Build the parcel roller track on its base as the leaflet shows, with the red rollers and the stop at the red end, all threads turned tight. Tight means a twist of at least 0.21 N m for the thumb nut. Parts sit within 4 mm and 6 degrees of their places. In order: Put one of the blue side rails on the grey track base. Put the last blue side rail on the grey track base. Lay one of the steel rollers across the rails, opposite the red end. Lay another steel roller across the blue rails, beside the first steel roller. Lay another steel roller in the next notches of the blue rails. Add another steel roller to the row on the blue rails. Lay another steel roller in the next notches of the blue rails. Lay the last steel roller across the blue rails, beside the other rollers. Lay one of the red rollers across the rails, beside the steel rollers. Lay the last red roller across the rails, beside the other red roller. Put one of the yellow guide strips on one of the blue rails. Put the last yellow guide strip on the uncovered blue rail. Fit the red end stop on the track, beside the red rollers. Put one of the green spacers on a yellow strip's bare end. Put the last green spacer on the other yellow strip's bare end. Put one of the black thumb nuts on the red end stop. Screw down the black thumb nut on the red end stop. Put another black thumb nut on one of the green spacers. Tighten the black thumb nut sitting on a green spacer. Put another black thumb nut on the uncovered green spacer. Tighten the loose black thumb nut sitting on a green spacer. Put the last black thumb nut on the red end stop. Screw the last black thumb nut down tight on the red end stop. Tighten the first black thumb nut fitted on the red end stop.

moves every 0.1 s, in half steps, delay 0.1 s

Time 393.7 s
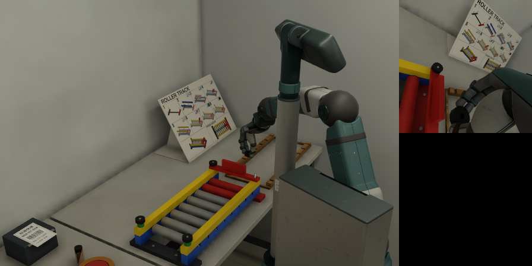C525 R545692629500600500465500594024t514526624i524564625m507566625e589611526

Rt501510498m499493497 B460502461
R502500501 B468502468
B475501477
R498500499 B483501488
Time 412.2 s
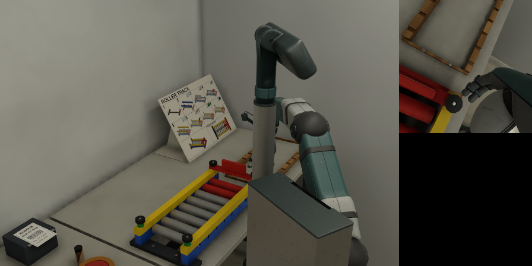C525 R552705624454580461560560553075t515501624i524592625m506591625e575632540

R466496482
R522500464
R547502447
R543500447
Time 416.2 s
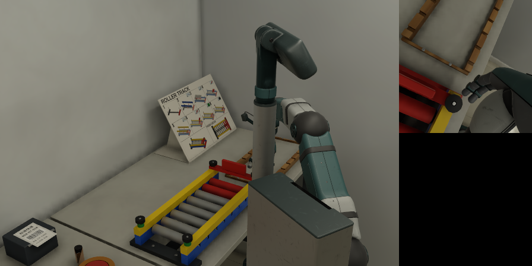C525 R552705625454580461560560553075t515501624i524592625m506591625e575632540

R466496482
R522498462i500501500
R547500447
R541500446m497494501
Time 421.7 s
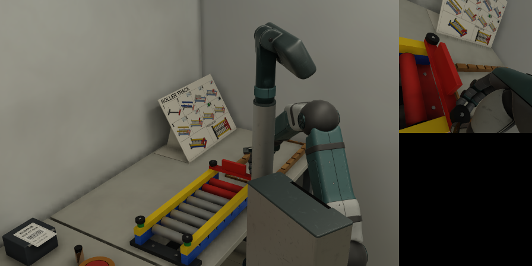C525 R551712625490599500494499600023t513528623i524565625m506566625e576616521

R505500498500530522500t507526490
R508500497502530523500t508526491
R508500497504530524500t509526491
R506502496506530525500
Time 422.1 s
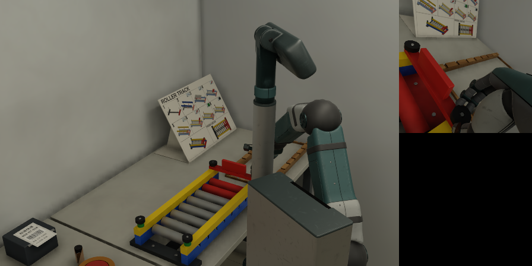C525 R551712625473596505516500599022t511529623i525565625m506566625e577615520

R507502494508528526500
R507502494508526526500t510526490
R507504494510526527500
R505504494510524527500
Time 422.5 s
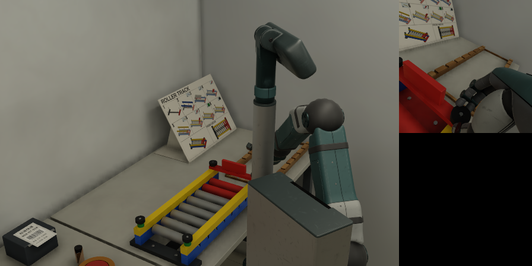C525 R551712625458589517536500593022t511529623i525565625m506566625e578613518

R504502495508516517500t511526490i496485495
R503502499
hold
Rt513526491
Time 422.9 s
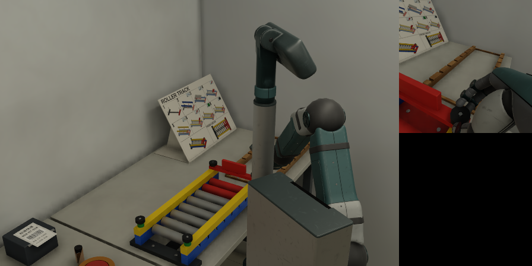C525 R551711625450582527546499589022t511529623i524566625m506566625e578613517

R503502499498500499500t510520494i498488496m500488496
R500502500494496493500t503507499i499496499m500496499
R499502502493490488500t500499500i500501500m500501500
R499500502492484481500t500497500i500503500m500503500
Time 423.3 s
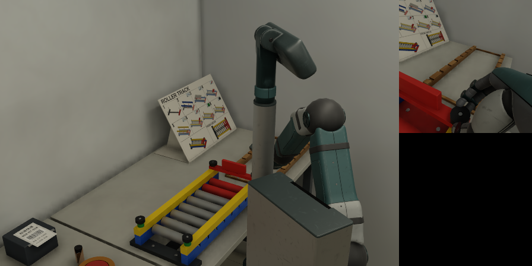C525 R551711625451584525544500590023t511528623i524566625m506566625e578613518

R499500502491478478500t500496500i500505500m500505500
R496498503491476476500t502492500i500507500m500507500
R496496503493476477500t503494501m500505500
R496498503493476477500i500502500m500502500
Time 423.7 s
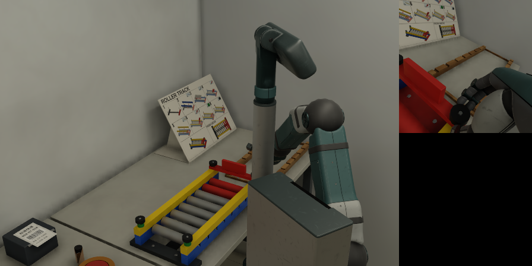C525 R551712625463592512530499595032t511524623i524571625m506572625e577614519

R496498503495474478500t502499501
R495498502497474479500
R496498500499474479500
R497498501499474479500
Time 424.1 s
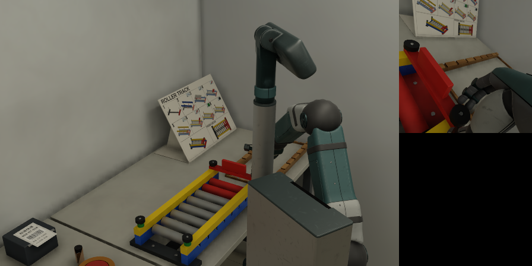C525 R551712625477597503511500599039t514520624i524573625m506574625e577615520

R495498502500474480500
R496500500502472481500
R496500498502472481500
R496500498502472481500
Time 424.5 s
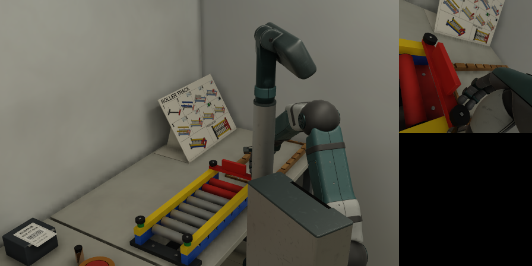C525 R551712625493600500491500600039t514520625i524573625m506574625e576616521

R496500500504474482500
R498500499502484490500
hold
R500498500500500500500
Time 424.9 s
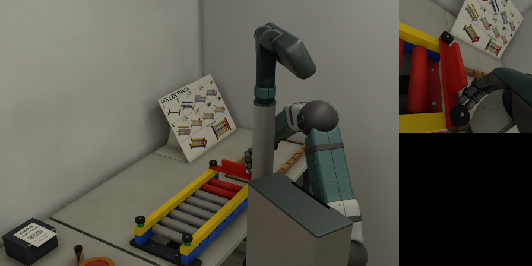C525 R551712625505600501473500596039t514520625i524573625m506574625e575616522

hold
Rt501506500i500495500m500496500
hold
Rt500506500i500495500m500495500
Rt500505500i500495500m500495500
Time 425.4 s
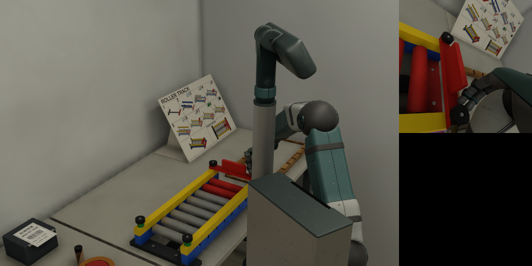C525 R551711625505600501473500596031t515524625i524570625m506571625e575616522

Rt500505500i500495500
Rt500500499i500497500m500495500
Rt501511497i499495498m500496498
Rt502523492i498490496m500491496
R501500498499502502500t503532488i498485495m499487494
R503500499498512508500
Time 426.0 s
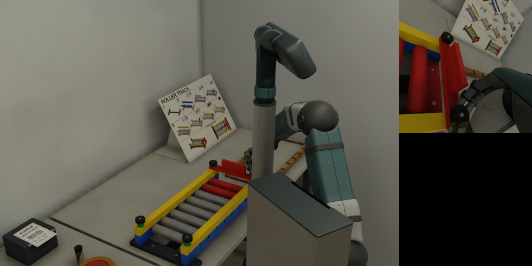C525 R551712625505600501473500596024t515528624i524566625m506567625e575616522

R504498502497524516500m499486495
R504498500497530521500t503529489
R506500501498532523500
R506500501498532523500
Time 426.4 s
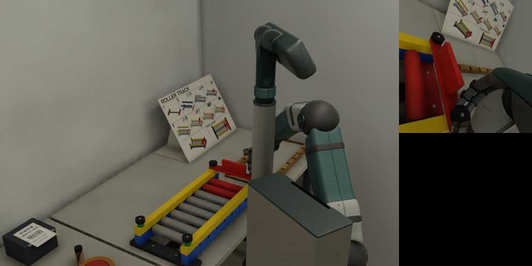C525 R550712625494600500488500599022t513529624i525565625m506567625e576616521

R507500499499530522500
R508500497500530522500t509529489m499485494
R510502498504532524500
R510502498503530526500t513528489m499483493
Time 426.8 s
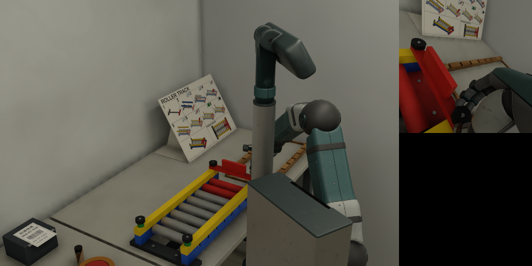C525 R550711625478597502510500599021t509530623i525564625m507568625e576615520

R511502496503530526500
R511504496507530528500
R509504495510528527500t514528489i496487495
R509504495510526527500
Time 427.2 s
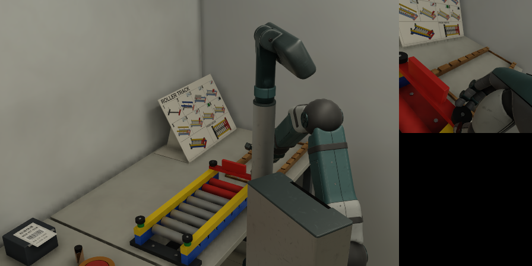C525 R550712625462591513531499595021t509530623i525564625m507569625e577614519

R511504496510524527500
R511504496507516519500t515528489
hold
Rt517528489
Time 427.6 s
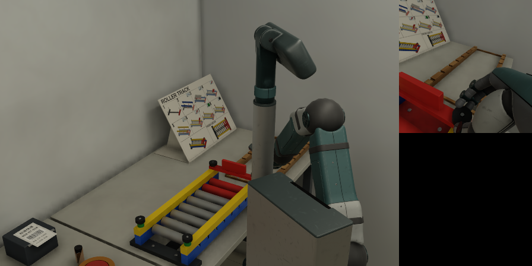C525 R551711625450583526545499589021t509530623i525564625m507569625e578613517

R504506500497502501500
Rt512522493i498493498m499487496
R504506502494496493500t504508498i499498499m500495498
R503506504489488486500t499499500i500501500m500501500
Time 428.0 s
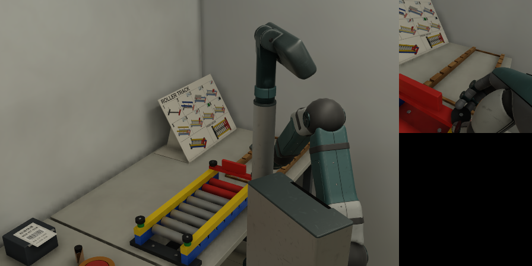C525 R551711624450582527545498589020t512530624i524561624m506568625e578613517

R501504503487484481500t499497500i500504500m500503500
R499504502489480477500t500496500i500506501m500505500
R499506502490476475500t502492500i500511502m500508500
R498506504491476476500t503493500i500514502m500504500
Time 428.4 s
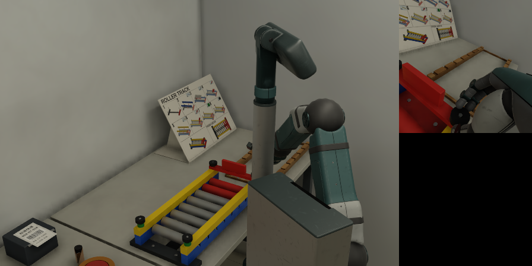C525 R551711625460591515533499594026t511526624i524562623m506572625e578613518

R496508503491474476500t503496500i500516502m500500501
R496508503493474477500t503499500i499515502m500498500
R496500503497474479500i499503500m500498500
R496496500497472479500i500497500
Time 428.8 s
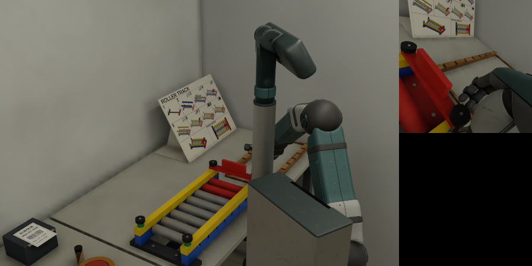C525 R551712625475597504514500599041t514520624i524579625m506574625e577615520

R496498500499472479500i500495500
R496500500500472480500i500496500
R496500498500472480500
R496500500502472481500
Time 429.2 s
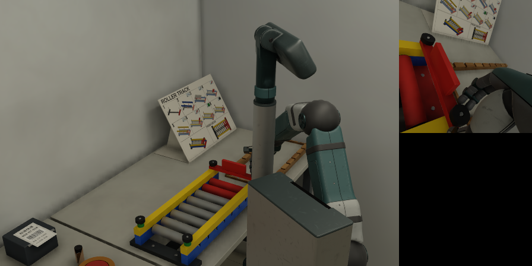C525 R551712625491600500493500600038t515520624i524574625m506573625e576615521

R496500500504472482500
R496498498504474482500
R498498499502484490500
hold
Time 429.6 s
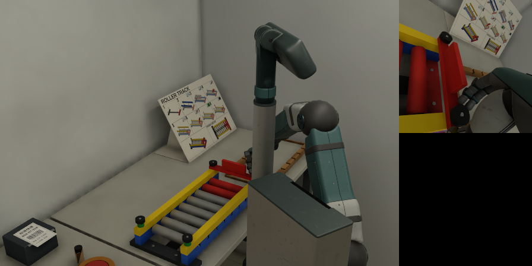C525 R551711625504600501474500596038t515520624i524573625m506573625e575616522

R500500500500500500500
hold
Rt500504500i500495500m500495500
hold
Rm500495500
Rt500503500i500495500m500495500
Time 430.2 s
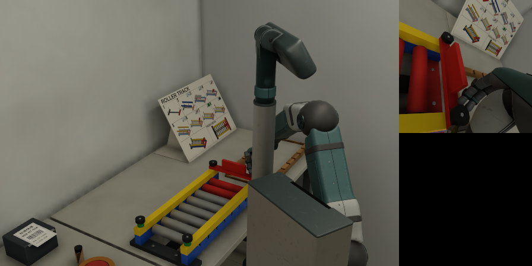C525 R551711625505600502473500596032t515523624i524570625m506570625e575616522

Rt500503500m500495500
Ri500495500m500498500
Rt500503501i500501500m500501500
Rt500505499i500497499m500496499
Rt501516495i499491497m500490496
Rt503526490i498484495m500485493
R501500498499502502500t503528490i498484495m499485493
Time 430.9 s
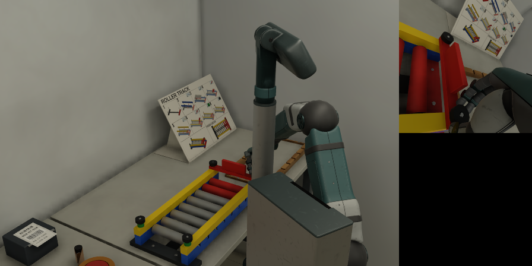C525 R551712625505600502473500596023t515527624i524566625m506566625e575616522

R501500498498512508500i497484495m499485494
R503498499497524516500
R504498500497530521500
R505500498496532522500t506528490
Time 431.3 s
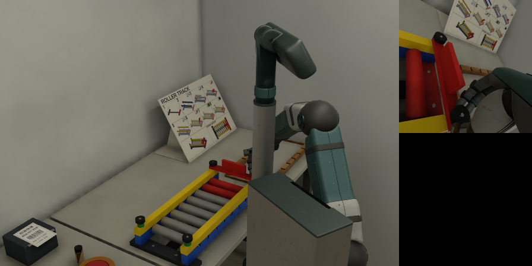C525 R550712625497600500485500599022t512528624i524565625m506565625e575616522

R507500499498532523500
R508500497500532522500t510528490m499484494
R508500497502532523500
R508502497501532525500t514528490m499483493
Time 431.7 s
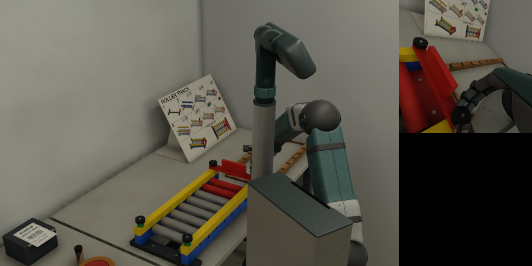C525 R550711625480598502508499600022t508528623i524564625m506567625e576615521

R511502496503530526500
R511502496506530525500
R512502494505530527500
R512504493507528528500
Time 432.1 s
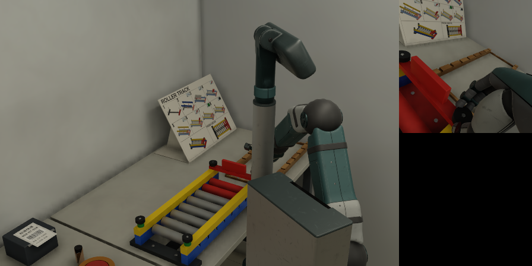C525 R550711625463592512529499596021t511529623i524563625m506567625e577614519

R512504493510528527500
R512504493510526527500t513526490m499480492
R512504494505516518500
hold
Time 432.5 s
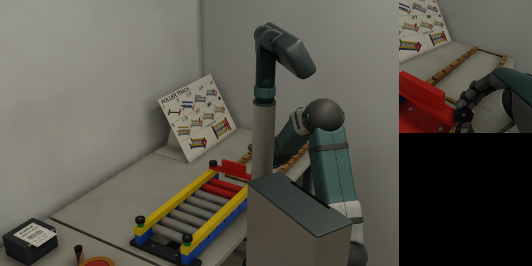C525 R550711625450583526545499589021t511530623i524563625m507569625e578613518

R511504496499504502500
hold
Rt515526490
R511504496497502501500t512520493i498490496m498484494
R510502498494496495500t504507498i499497499m499494498
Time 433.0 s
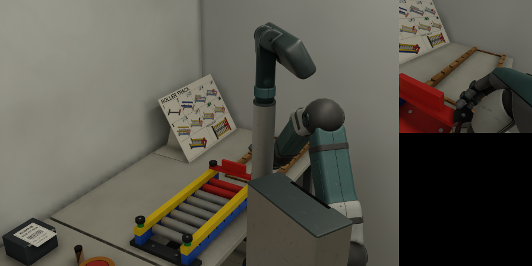C525 R550711625450582527545499589021t512529623i524563625m507568626e578613518

R507502499491490487500t499499500i500501500m500501500
R507502499489484481500t499497500i500503500m501503500
R506500501489480477500t500495500i499505500m500505500
R504500502491478478500t502492501i500509500m500507500
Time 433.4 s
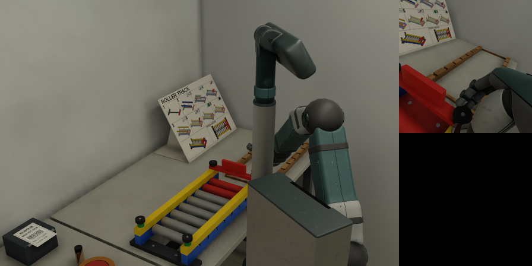C525 R551712625458589517536499593027t511527623i525566625m507571626e577613518

R501498503493478477500t503493501i499508500m499503500
R499498502493476477500t503496501i499506500m499500500
R496498503495474478500i499501500
R496498503497474479500t501500500m500498499
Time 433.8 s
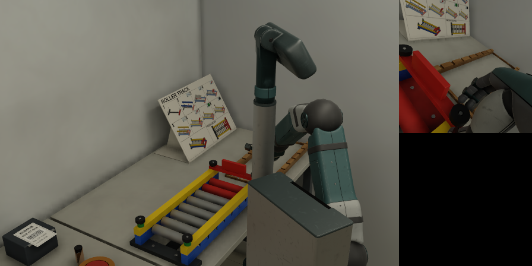C525 R551712625472596506519500598040t514520624i524575625m506575626e577614519

R497498501497474479500i500498500
R496498500499472479500m500499500
R496498500500472480500
R496500500502472481500
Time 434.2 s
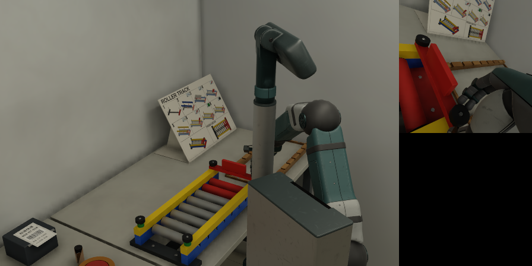C525 R551711625487599500498500600038t514520624i524573625m506573625e576615521

R496500500502472481500
R496500500502472481500
R496500498504474482500
R498500499502484490500
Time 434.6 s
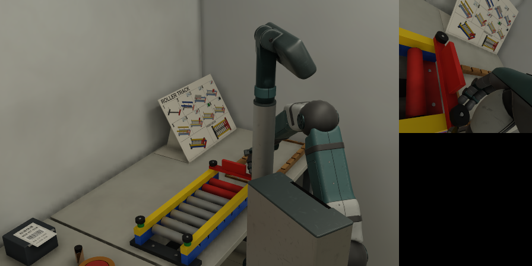C525 R551712625502600501477500597038t515520624i524573625m506573626e575616522

hold
R500500500500500500500
hold
Rt501504500i500495500m500494500
hold
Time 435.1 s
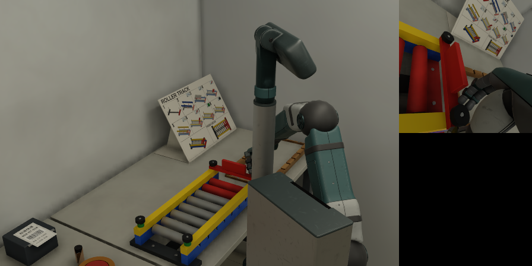C525 R551712625505600501473500596038t515520624i524573625m506573626e575616522

Rt500504500i500495500m500494500
Rt500504500i500495500m500494500
Rt500504500i500495500m500494500
Rt500504500i500499500m500500499
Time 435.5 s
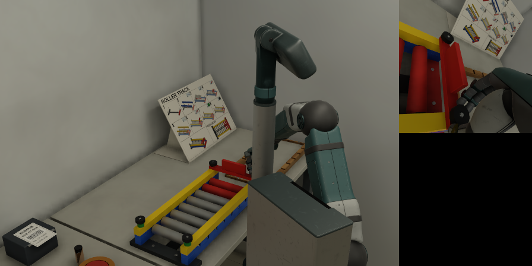C525 R551712625505600502473500596027t515525624i524567626m506567626e575616522

Rt500504499i500497499m500496498
Rt501515496i499491497m500490496
Rt503526491i498485495m499484494
Rt503529489i497484495m499484493
R499498497499502502500i497484495m499484493
R501498498498512508500
R503498499497524516500i498483495
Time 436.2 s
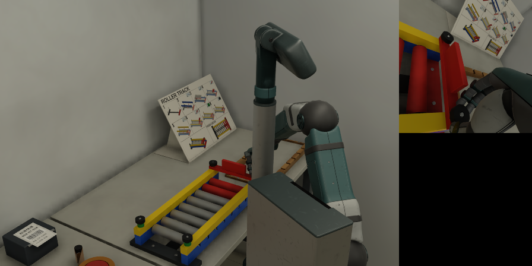C525 R551712625504600501474500596022t514528624i523566625m506565625e575616522

R505498498497530521500i498484495
R505498498498532523500
R505498498498532523500t508528489
R507500499498532523500
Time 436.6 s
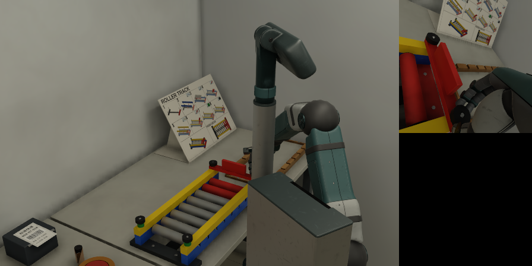C525 R550712625490600500494499600021t510529623i524564625m506566625e576616521

R508500497502532523500t512528490m499482493
R508500497504530524500
R509500495504530524500t515528490
R509502495503530526500
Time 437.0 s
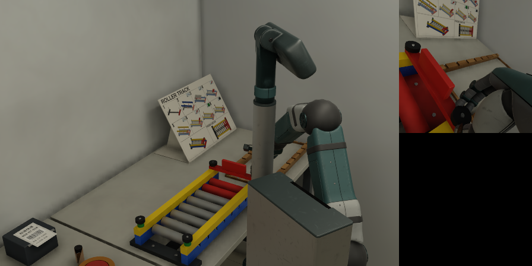C525 R550712625474596505516499599021t506529623i524564625m507566626e577615520

R509504495505530527500t518528490m499480492
R509504495509530528500t519528490
R510504494510528529500t520528489i497485494m498479491
R512504494510524527500
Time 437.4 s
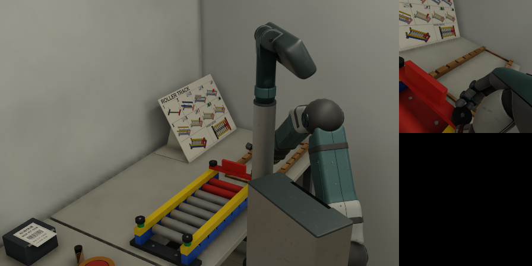C525 R550711625458589517536499593021t509529623i524563625m508568626e577614518

R510502494506516516500
R509502495501508507500
Rt514527489
hold
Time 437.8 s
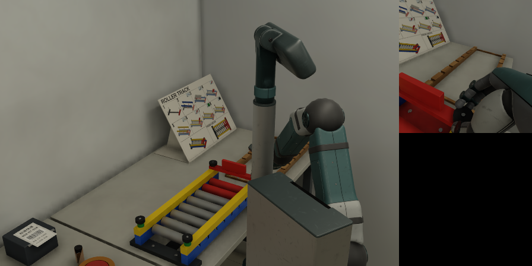C525 R550711625450582527545499589021t512530623i525563625m506568626e578613518

Rt511521493i497490496m499483493
Rt503507498i499497499m500494498
Rt499499500i500501500m500501500
Rt500497500i500503500m500503500
Rt500495500i500505500m499504500
Rt502490500i500510500m499507499
